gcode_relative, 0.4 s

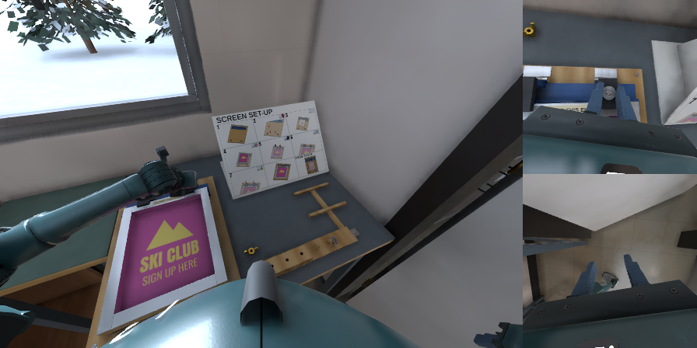R 120 -489 -9, 16 -19 -97, -77 -64 -1, 50. L 532 257 69, 63 11 -77, 17 -99 0, 22. Base. Head 0 43. Camera 112 0 507, 73 0 -68, 0 -100 0

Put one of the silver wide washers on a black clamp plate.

T2 G91 G1 X0.0 Y0.0 Z0.0 A0.0 B0.0 C0.0 S34.4
